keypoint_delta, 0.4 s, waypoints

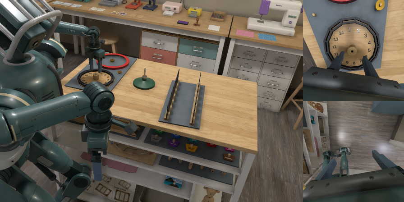R -101 582 565, 0 100 0, 3 0 -100, 110. L -262 753 1430, 2 100 -1, 81 -2 -59, 55. Base. Camera 835, 4 55 83, 100 -7 0

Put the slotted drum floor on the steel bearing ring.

L498550505
